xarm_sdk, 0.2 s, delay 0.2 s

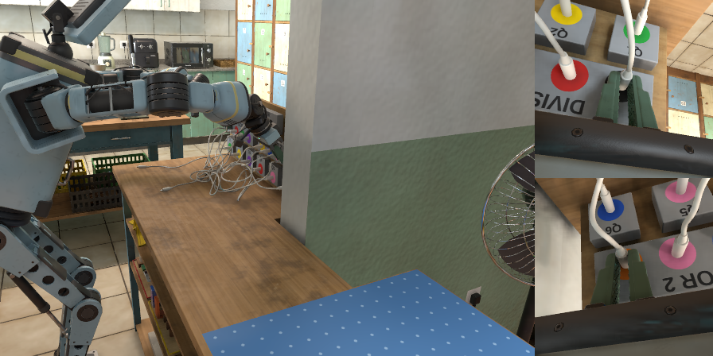R 702 -329 156, 57 0 -82, 1 100 1, 11. L 703 150 155, 56 0 -83, -1 100 -1, 11. Base. Camera 62 -1471 568, 43 83 -35, 89 -45 3
right.set_servo_cartesian([701.9, -329.3, 155.6, 179.5, 34.8, 179.3])
right.set_gripper_position(87)
left.set_servo_cartesian([702.7, 150.4, 155.2, -179.6, 34.4, -179.1])
left.set_gripper_position(86)
base.move(0.0, 0.0, 0.0)

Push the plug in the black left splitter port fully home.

right.set_servo_cartesian([700.3, -329.6, 155.7, 179.5, 34.6, 179.3])
right.set_gripper_position(0)
left.set_servo_cartesian([714.9, 149.2, 155.3, -179.5, 34.5, -179.2])
left.set_gripper_position(2)
base.move(-0.2, 0.0, 0.0)
